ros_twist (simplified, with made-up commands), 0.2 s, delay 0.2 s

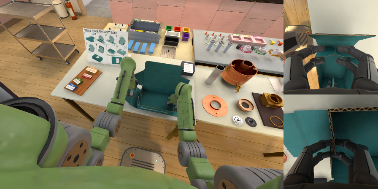R 522 -138 817, 19 0 -98, 1 100 0, 0, tips 17 2 137, 18 15 136, -18 6 134, -18 -7 135. L 504 176 908, -1 -1 -100, 100 -1 -1, 29, tips 18 22 130, 18 -22 130, -18 -22 130, -18 22 130. Base. Camera 98 16 1557, 52 11 -85, 21 -98 0

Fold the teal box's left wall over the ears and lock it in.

right_twist: {linear: {x: 0.000, y: 0.000, z: 0.000}, angular: {x: 0.00, y: 0.00, z: 0.00}}
right_gripper: {position: 0.000}
right_thumb: {thumb_x: 0.000, thumb_y: 0.000, thumb_z: 0.000}
right_index: {index_x: 0.000, index_y: 0.000, index_z: 0.000}
right_middle: {middle_x: 0.000, middle_y: 0.000, middle_z: 0.000}
right_ring: {ring_x: 0.000, ring_y: 0.000, ring_z: 0.000}
left_twist: {linear: {x: 0.129, y: 0.004, z: -0.002}, angular: {x: 0.00, y: 0.00, z: 0.00}}
left_gripper: {position: 0.029}
left_thumb: {thumb_x: 0.000, thumb_y: 0.000, thumb_z: 0.000}
left_index: {index_x: 0.000, index_y: 0.000, index_z: 0.000}
left_middle: {middle_x: 0.000, middle_y: 0.000, middle_z: 0.000}
left_ring: {ring_x: 0.000, ring_y: 0.000, ring_z: 0.000}
cmd_vel: {linear: {x: 0.000, y: 0.000}, angular: {z: 0.00}}
